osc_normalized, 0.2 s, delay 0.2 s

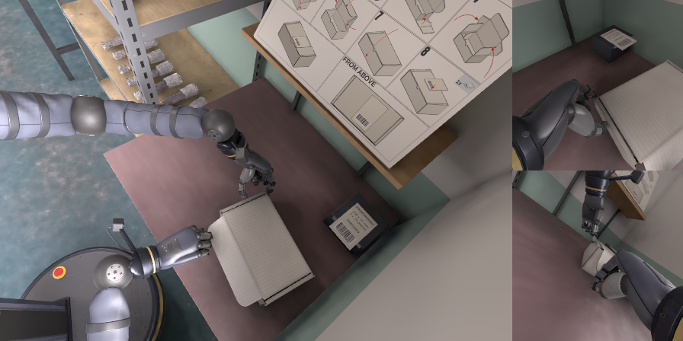R 488 17 803, 56 7 -83, 82 11 56, 0, tips 15 41 124, 17 50 125, 6 44 73, -10 40 65, -21 39 59. L 645 76 852, -18 -50 -85, -98 5 18, 31, tips 14 -18 124, 16 -84 126, 7 -44 70, -10 -40 63, -21 -39 56. Base. Camera 470 -164 1528, 26 40 -88, 93 -34 13

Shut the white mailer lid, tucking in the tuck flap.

[0.136, 0.019, 0.178, 0.000, 0.000, 0.000, 1.00, -0.001, -0.021, 0.001, -0.007, 0.020, 0.006, 0.000, 0.000, -0.014, 0.000, 0.000, -0.008, -0.003, 0.000, -0.010, 0.000, 0.000, 0.000, 0.000, 0.000, 0.000, 0.25, 0.000, 0.019, 0.000, 0.000, -0.010, 0.005, 0.000, 0.000, 0.007, 0.001, -0.012, 0.003, -0.004, -0.008, 0.006, 0.000, 0.000, 0.000]
